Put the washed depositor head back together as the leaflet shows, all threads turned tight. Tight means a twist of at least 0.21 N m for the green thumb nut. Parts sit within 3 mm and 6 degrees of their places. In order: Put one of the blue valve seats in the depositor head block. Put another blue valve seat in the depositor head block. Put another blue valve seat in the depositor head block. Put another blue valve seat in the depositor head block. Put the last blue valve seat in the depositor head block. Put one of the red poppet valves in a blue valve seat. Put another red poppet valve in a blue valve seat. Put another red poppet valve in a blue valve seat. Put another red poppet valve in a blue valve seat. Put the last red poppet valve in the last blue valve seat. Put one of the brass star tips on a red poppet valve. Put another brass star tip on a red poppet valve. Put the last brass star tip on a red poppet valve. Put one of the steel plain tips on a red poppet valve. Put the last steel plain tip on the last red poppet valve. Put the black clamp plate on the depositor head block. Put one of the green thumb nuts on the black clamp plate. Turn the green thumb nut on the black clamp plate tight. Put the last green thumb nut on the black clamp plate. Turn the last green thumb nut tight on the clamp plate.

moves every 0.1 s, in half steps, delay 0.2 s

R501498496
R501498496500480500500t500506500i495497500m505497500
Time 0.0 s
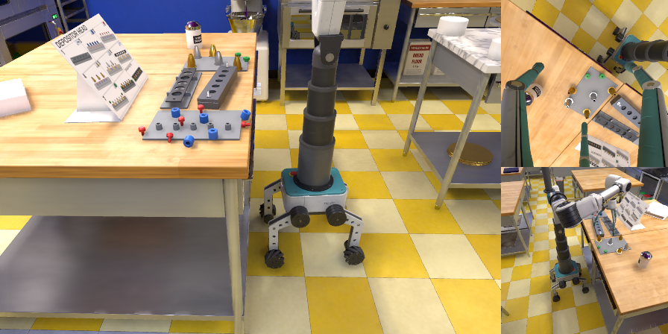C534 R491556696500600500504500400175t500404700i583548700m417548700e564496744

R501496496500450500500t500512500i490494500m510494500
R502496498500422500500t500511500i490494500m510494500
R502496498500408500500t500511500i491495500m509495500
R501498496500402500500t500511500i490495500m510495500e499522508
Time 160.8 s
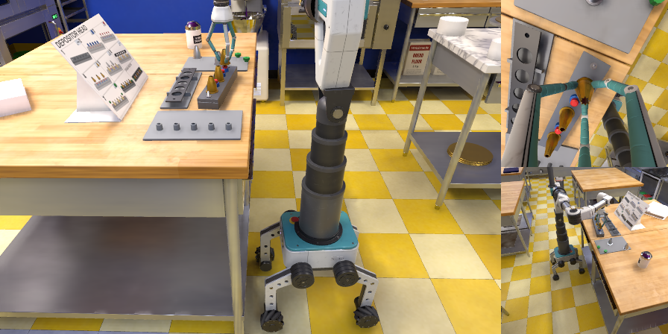C534 R472611614500600500598500480030t500479698i519511699m482511699e545543664

R502532498
R502528498t500508498i486494496m513493496
R502518498t500503499i495498499m505498499
R502510498t500499500i501500500m499500500
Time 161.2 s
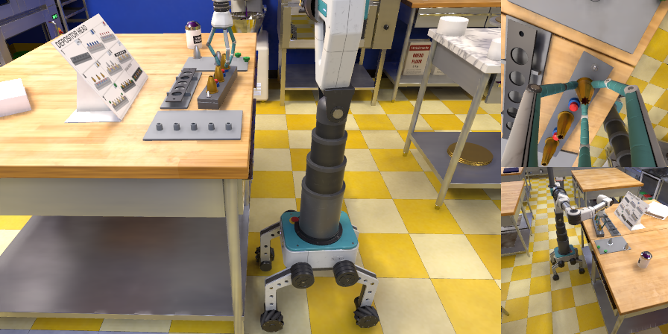C534 R472616614500600500598500480030t500479698i519511699m482511699e545544664

Rt500499500i501500500m499501500
Rt500498500i501501500m499501500
Rt500498500i502501500m499501500
Rt500494500i505503500m495503500
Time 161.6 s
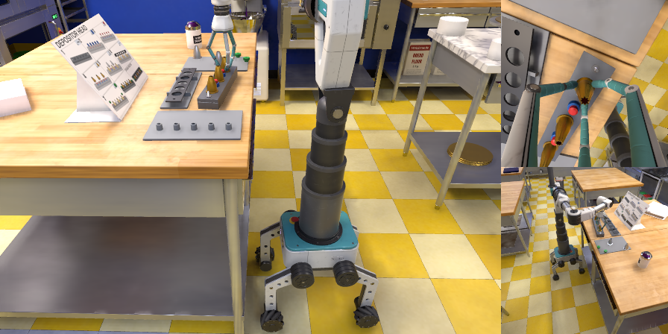C534 R472618614500600500598500480034t500477699i520512699m480512700e545545664

Rt500493501i507504500m493504500
Rt500494501m494503500
hold
Rt500498500
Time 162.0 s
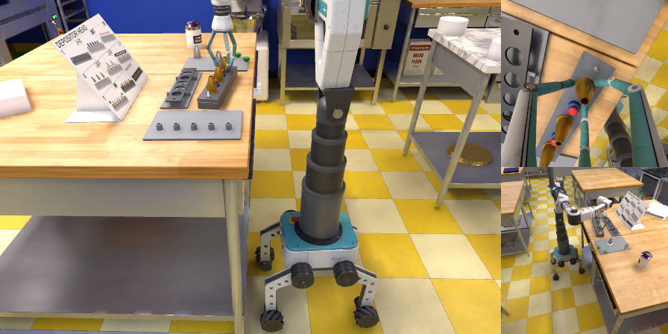C534 R472619614500600500598500480048t500470699i527516700m474516700e545545664

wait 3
R502480498
R502460498
R502444498
R500436498
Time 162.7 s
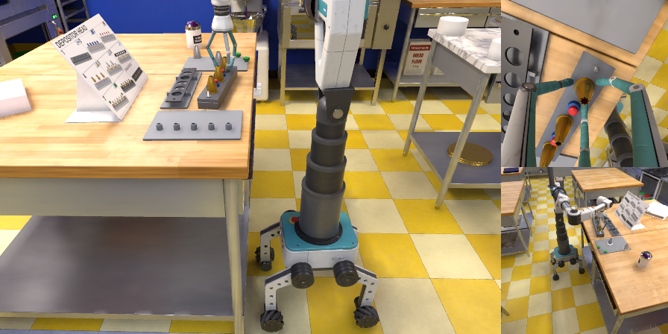C534 R472618614500600500598500480052t500468700i528516700m472517700e545545664

R501430504
R498426514
R492428544
R483434575
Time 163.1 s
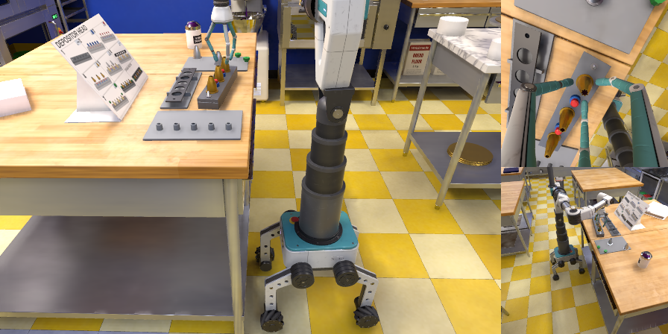C534 R472609614500600500598500480052t500468700i528516700m472517700e545543664

R477452604
R473468621
R473484629
R473496631
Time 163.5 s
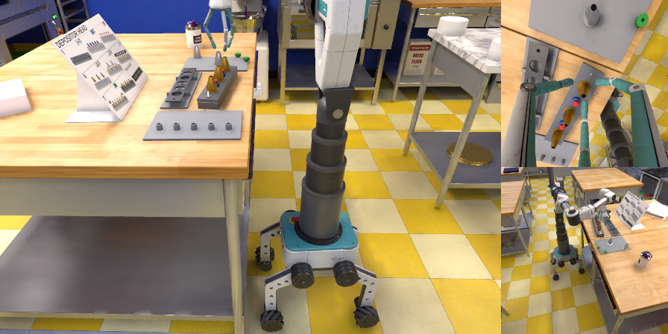C534 R469599624500600499598500480052t500468700i528516700m472517700e546546664

R473510629e508514501
R474524625
R480546608
R482562586
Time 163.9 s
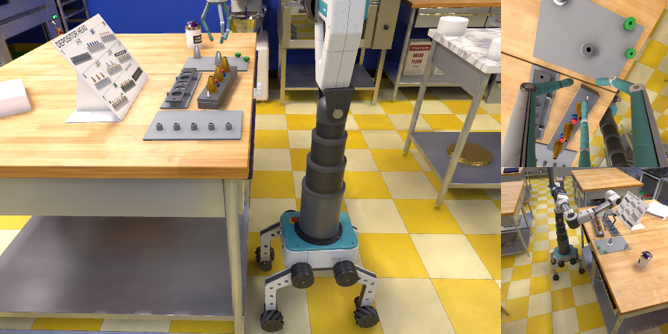C534 R465598644500600499598500480052t500468700i528516700m472517700e548551664

R490566554
R496558529
R499538510
hold
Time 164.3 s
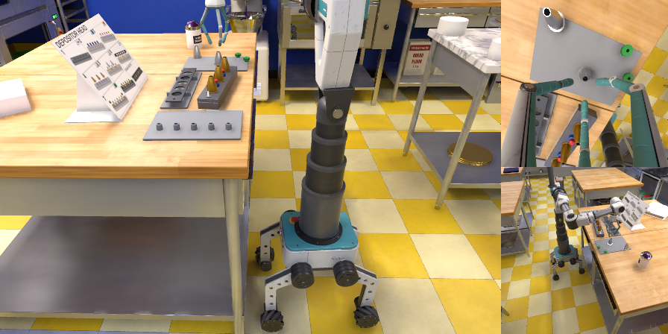C534 R462606660500600499598499480052t500468700i528516700m472517700e549552664

hold
hold
hold
R504516497
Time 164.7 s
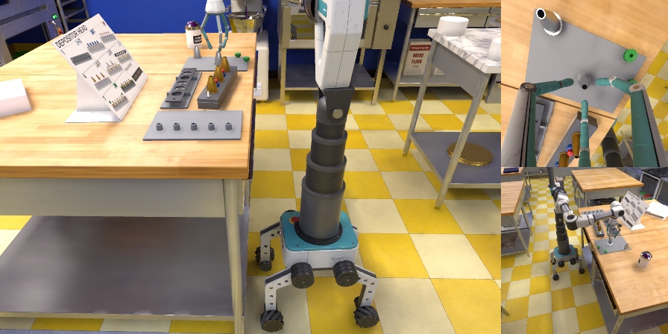C534 R462612662500600500598500480052t500468700i528516700m472517700e550554664

R503536495
R504558497
R502564498
R502562498
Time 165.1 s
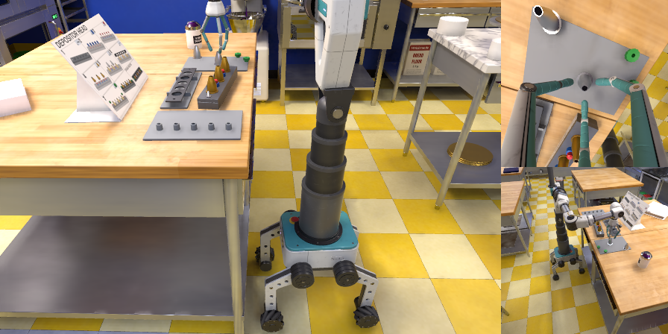C534 R462615661500600500598500480052t500468700i528516700m472517700e550555664

R504554497
R504534497
hold
R502504498
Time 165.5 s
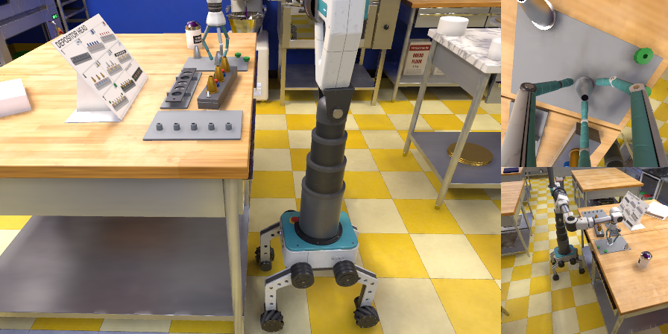C534 R462625661500600500598500480052t500468700i528516700m472517700e551557664

hold
hold
hold
Rt500503500i498498500m503498500
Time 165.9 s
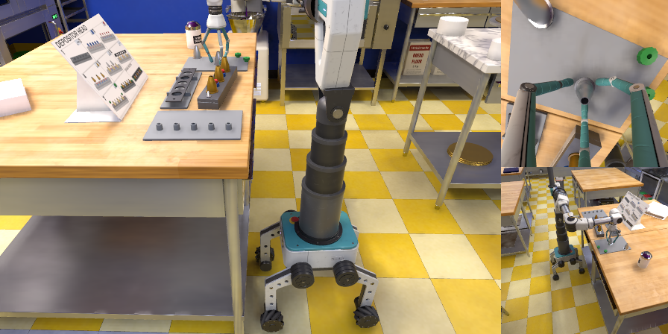C534 R462627661500600500598500480052t500468700i528516700m472517700e551558664

Rt500505500i496497500m504497500
Rt500505500i496497500m504497500
Rt500505500i495498500m505497500
Rt500505500i496498500m505497500
Rt500505500i496498500m505497500
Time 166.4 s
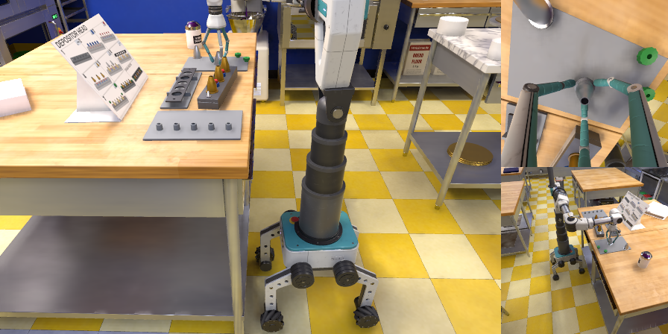C534 R462627661500600500598500480042t500473700i524514700m476514700e551558664

Rt500505500i496497500m505497500
Rt500501500i496497500m500500499
Rt500504499i495497498m505497498
Rt500509497i489494496m512493496
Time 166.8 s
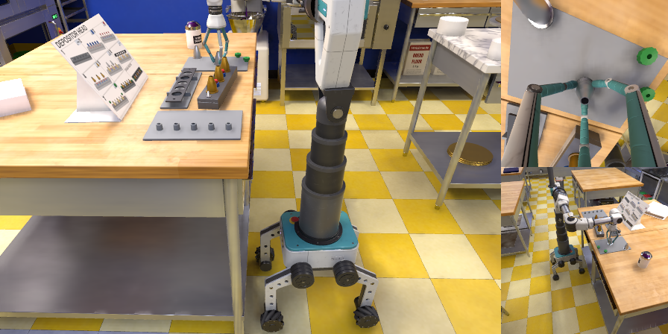C534 R462627661500600500598500480033t500478700i520512700m480511700e551558664

R504492497t500510497i488494496m514492496
R504474497
R503450495
R501416490
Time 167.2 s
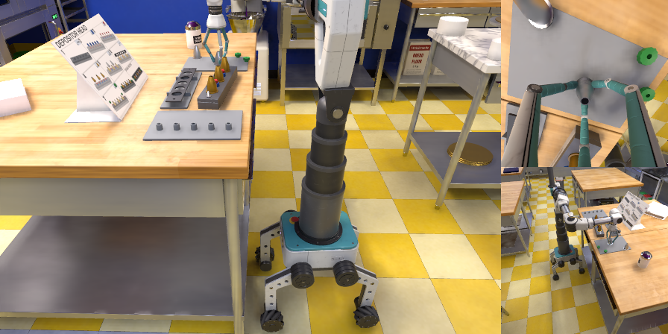C534 R462626661500600500598500480031t500479699i519511699m481511699e551558664

R502390484
R503374467t500511497i486492495m514491495
R506372447t500512496i484491494m516490494
R506386420t500513496i483491494m518489494
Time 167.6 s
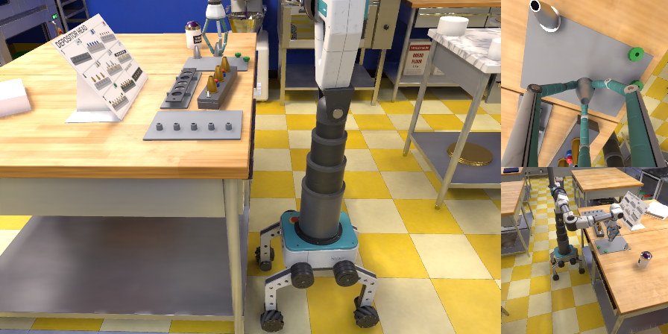C534 R461614660500600500598500480031t500479699i519511699m481511699e550556664

R507408398
R508438377
R508464365
R509482357
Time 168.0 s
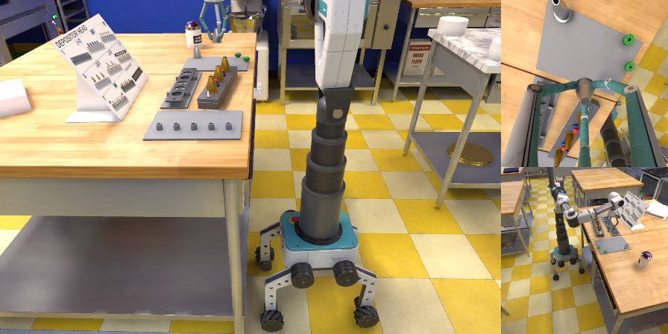C534 R462597648500600500598500480030t500479699i519511699m481511699e547548664

R509490355e468436491
R509496355e461432485
R509498355e455428480
R509498355e448422473
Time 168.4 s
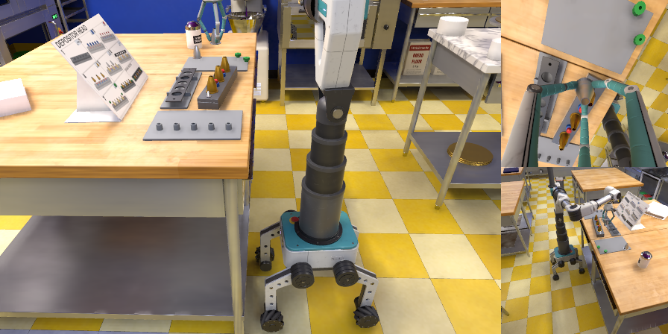C534 R462594627500600501598500480030t500479699i519511699m481511699e543537663

R509496353e440420466
R509498353e433420459
R509502355e426426450
R507514357e421430443
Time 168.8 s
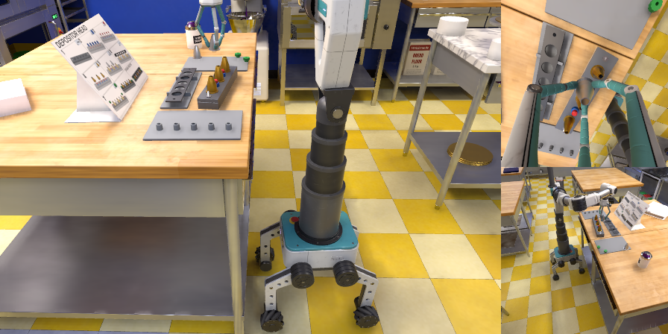C534 R463594604500600501598500480030t500479699i519511699m481511699e534523659

R508530363e418440439
R507552384e423460445
R507570410e430484454
R506572443e449502471
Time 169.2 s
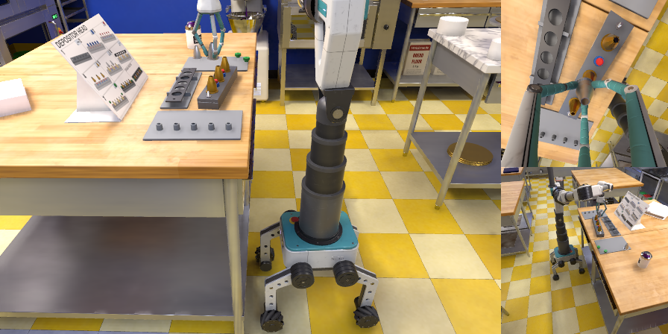C534 R463597582500600501598500480030t500479699i519511699m481511699e521509650

R506564469e465516485
R504542487
hold
hold
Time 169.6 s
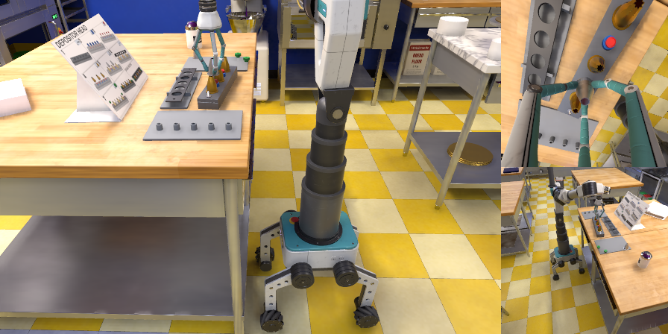C534 R464608573500600500598500480030t500479699i519511699m481511699e510506643

hold
hold
R505508495
R509518495
R509528495
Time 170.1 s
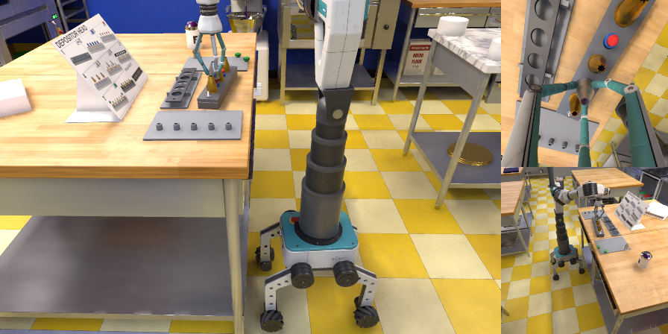C534 R464610572500600500598500480030t500479699i519511699m481511699e509507643

R508532497
R506534497
R504534497t500509498i487493496m514491496
R504524497t500503499i495498499m505497499
